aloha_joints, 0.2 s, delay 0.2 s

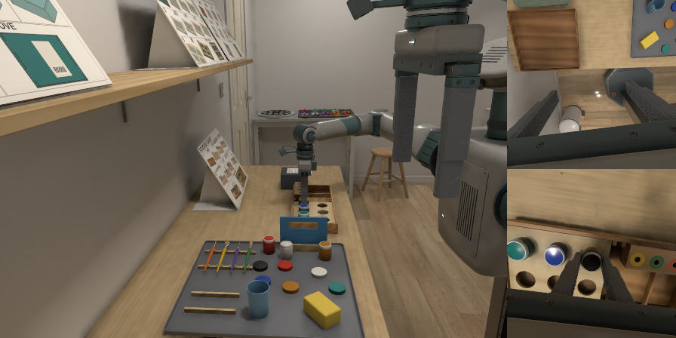R joints 115 87 -116 115 -90 88 34, 439 -540 60, 1 0 -100, -11 -99 0, 39. L joints 164 55 -122 100 134 -115 42, 395 395 477, 0 0 -100, 0 -100 0, 128. Torso joints 606. Base. Camera 594 861 627, 3 -95 -30, -100 -2 -4
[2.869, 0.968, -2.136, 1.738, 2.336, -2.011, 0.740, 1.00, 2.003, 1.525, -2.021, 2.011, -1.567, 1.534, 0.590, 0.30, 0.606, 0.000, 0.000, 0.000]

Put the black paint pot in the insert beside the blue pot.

[2.868, 0.967, -2.136, 1.737, 2.336, -2.011, 0.739, 1.00, 1.991, 1.526, -2.025, 2.011, -1.575, 1.519, 0.589, 0.23, 0.605, 0.000, 0.000, 0.000]
